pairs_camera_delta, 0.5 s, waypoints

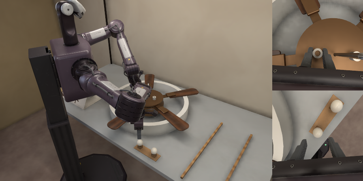R 18 237 1177, 4 85 53, -3 53 -85, 54. L 47 21 1514, 32 50 80, 83 27 -49, 24. Base. Camera 944, -4 -85 -53

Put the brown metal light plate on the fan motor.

R: position x=+0 y=+0 z=+0 rotation rx=-0.1 ry=+0.0 rz=+0.0 | L: position x=+0 y=+0 z=+0 rotation rx=-0.3 ry=-0.1 rz=+0.2 grip=+17 | base forward=+0 left=+1 turn_left=+0.0
